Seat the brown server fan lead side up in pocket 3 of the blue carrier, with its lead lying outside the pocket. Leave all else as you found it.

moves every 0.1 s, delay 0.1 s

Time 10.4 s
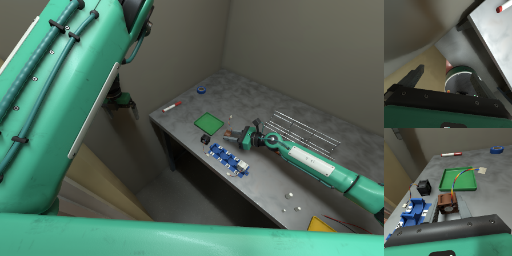C550 R541653366422539548552500585039e638610266 L421626372500600500600500495110e470511321

R499502499
R499505499
R499506499
R499505499
R499503499
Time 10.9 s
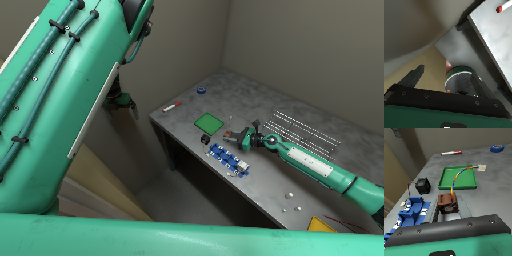C550 R541655366422539548552500585039e637612266 L421626372500600500600500495110e470511321

R499501499500500500525
hold
hold
hold
hold
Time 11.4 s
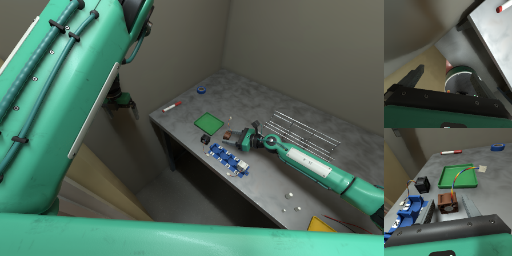C550 R541656366421539548552500585064e637612265 L421626372500600500600500495110e470511321

hold
hold
R504493496501498498500
R510487493501496496500e511484501
R513484491502494493500e514478502
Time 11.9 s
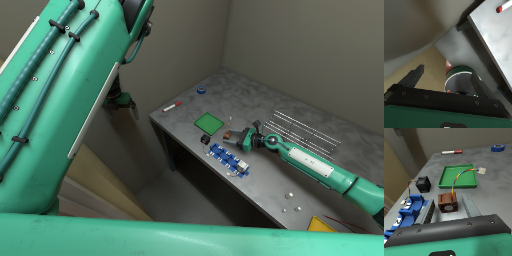C550 R543654365421540547551499586064e638612265 L421626372500600500600500495110e470511321

R514485491502493490500e513479502
R514487492503490488500e510481503
R514490494503489487500
R511491495503488486500
R508492495503488486500
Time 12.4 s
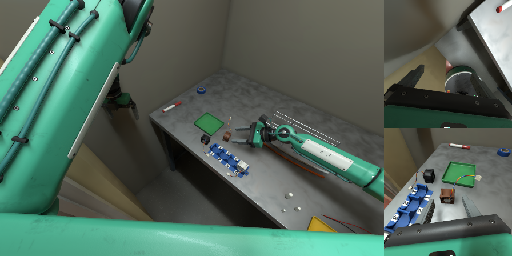C550 R551648362424554536534486593064e644600266 L421626372500600500600500495110e470511321

R505491497503488486500
R503490499503488486500
R500489500504488485500
R499489500504488485500
R499490500503488485500
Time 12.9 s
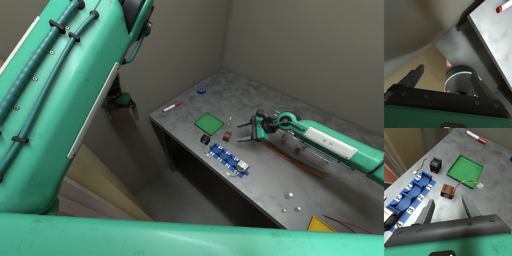C550 R553644361434571525507473596064e645593272 L421626372500600500600500495110e470511321

R498490501503488485500
R496491501503488486500
R495492500503489486500
R494493500504489486500
R492495500504488485500
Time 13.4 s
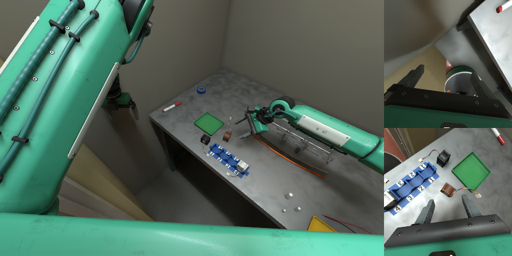C550 R552639362450585517479470593064e642589282 L421626372500600500600500495110e470511321

R491496500503488485500
R491496500503488485500
R492496500503488486500
R492497500503488486488
R492500499504488486500
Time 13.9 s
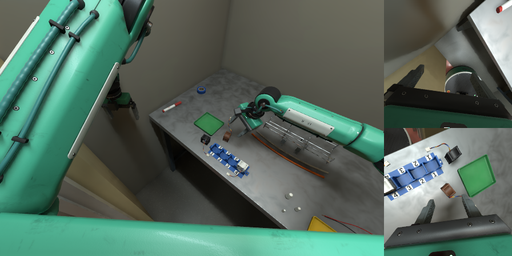C550 R548638363471595513451473583064e635585292 L421626372500600500600500495110e470511321

R492503499504489486500
R492506499503489485500
R492508499503488485500
R491509498503488485500
R492509498504489486500
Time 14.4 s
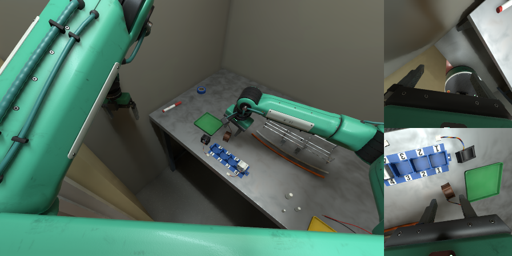C550 R544641362494599516428485568052e627583302 L421626372500600500600500495110e470511321

R493508499504489487500
R494507499503490488500
R494506499502492490500
R495503499502494493500
R498501499501497496500
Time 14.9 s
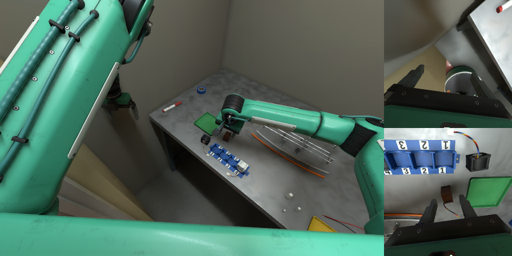C550 R541646362512597522416498554052e619583309 L421626372500600500600500495110e470511321

hold
hold
hold
hold
R502507500
R505515502
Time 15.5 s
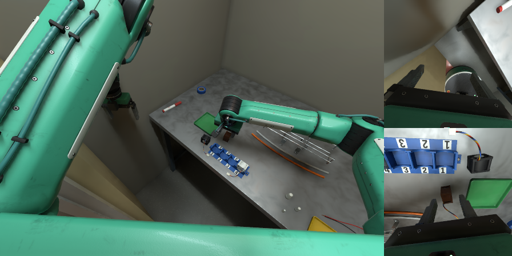C550 R541646362514596523415500552052e617582310 L421626372500600500600500495110e470511321

R506520503
R505520504
R503518503
R501512502
R500506501500500500500
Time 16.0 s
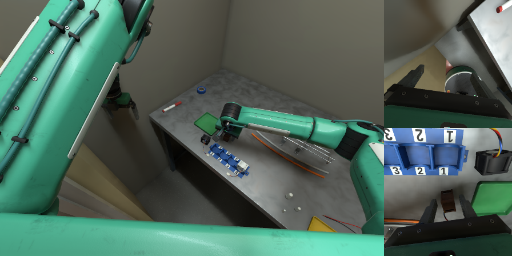C550 R544656364514597522415500552052e617586309 L421626372500600500600500495110e470511321

R500502500
hold
hold
R500499499500500500460
R500499499500500500460
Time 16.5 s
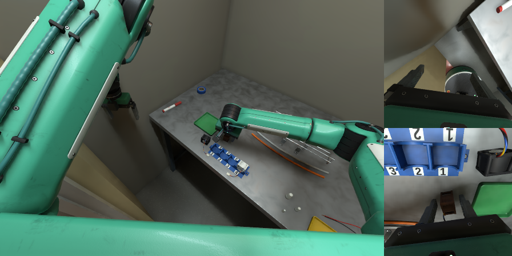C550 R544658365514597522415500552052e617587309 L421626372500600500600500495110e470511321

R500499499500500500460
R499499499500500500472
hold
hold
R500499499
